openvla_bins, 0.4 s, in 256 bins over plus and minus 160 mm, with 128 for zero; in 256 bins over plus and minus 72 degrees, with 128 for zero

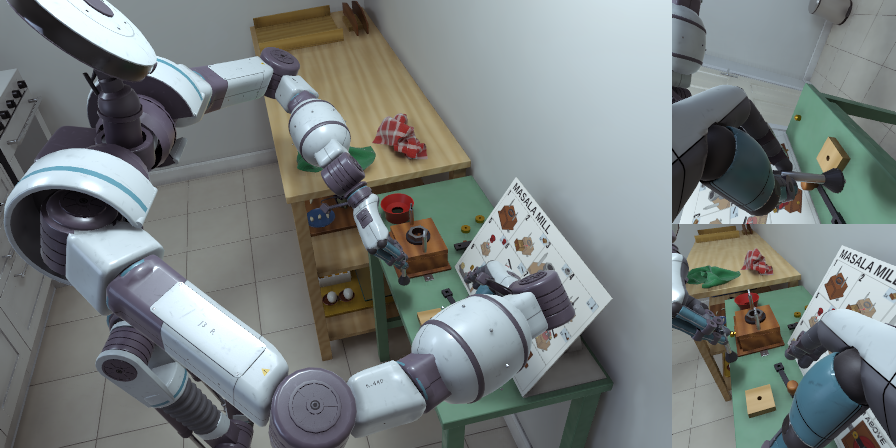R 275 166 1207, -44 55 71, 36 -62 70, 119, tips 21 -14 152, 30 130 154, 6 130 154. L 160 86 1393, 70 59 40, -2 -54 84, 0, tips 21 -45 153, 24 -70 155, 9 -54 81. Base. Camera 1111, -11 -77 -63

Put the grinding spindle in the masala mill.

128 128 128 128 128 128 255 128 128 128 128 128 128 128 128 128 130 67 172 128 127 128 0 129 129 128 128 126 129 128 127 128 128 128 128
